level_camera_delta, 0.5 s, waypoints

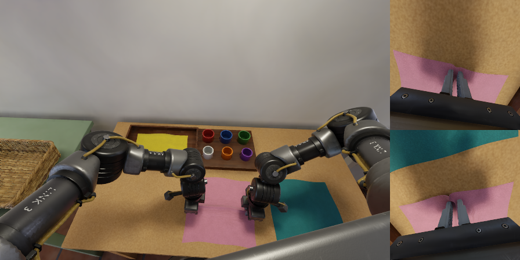R 211 752 212, -2 100 0, -10 0 -100, 13. L -9 752 235, -1 100 0, 10 0 100, 10. Base. Head -12 50. Camera 1545, 0 77 64, 100 0 0

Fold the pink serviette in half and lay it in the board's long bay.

R500503501500500499491 L500503500500500499492
